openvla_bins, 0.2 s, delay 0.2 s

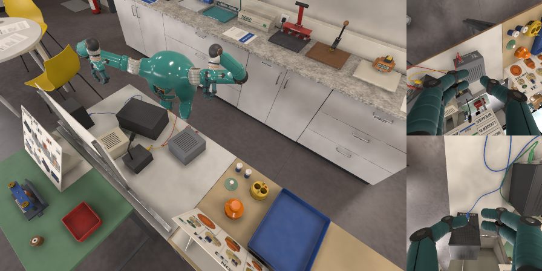R -649 -338 1280, -13 73 67, 87 41 -28, 21, tips 0 -19 130, 12 19 130, -12 18 130. L 31 -218 1122, -14 89 43, 46 44 -77, 19, tips 0 19 145, 12 -18 146, -12 -17 146. Base. Camera 1931, 3 -59 -81

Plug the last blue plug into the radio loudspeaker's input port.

128 128 128 128 128 128 110 128 118 132 128 141 136 128 142 136 128 128 128 128 128 128 116 128 141 128 128 114 128 128 114 128 128 128 128
